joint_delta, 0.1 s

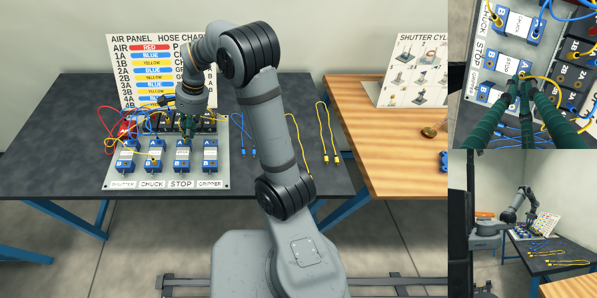R joints -13 -20 29 97 -1 64 36, 494 297 79, -12 19 -97, 51 86 11, 16. Torso joints 716. Base. Head 0 55. Camera 8 168 689, 58 0 -82, 0 -100 0

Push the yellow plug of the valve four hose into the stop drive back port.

R505500519509519475490484 B500500500
